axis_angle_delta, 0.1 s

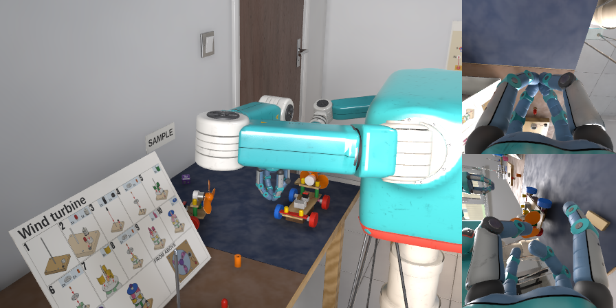R 379 -320 110, 0 92 -40, -56 -33 -76, 1, tips 0 -20 117, 50 0 130, 0 -6 97, -51 0 130. L 344 103 157, 0 0 -100, -70 -72 -1, 3, tips 0 8 123, 7 0 122, 0 -8 122, -6 0 123. Base. Camera -8 1109 689, 39 -84 -37, -91 -41 -1

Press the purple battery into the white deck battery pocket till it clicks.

right position: -0.1 0.0 0.1; rotation: -0.15 -0.95 0.28 0.1; gripper: 0.2; thumb: 0.0 -0.7 0.6; index: -0.4 0.0 0.0; middle: 0.0 -0.5 -0.5; ring: 0.6 0.0 0.0
left position: -0.2 0.0 0.1; rotation: -0.27 -0.96 0.09 0.1; gripper: 0.1; thumb: 0.0 -0.2 -0.1; index: -0.4 0.0 -0.2; middle: 0.0 0.4 -0.2; ring: 0.5 0.0 -0.3
base: -0.2 -0.3 3.5
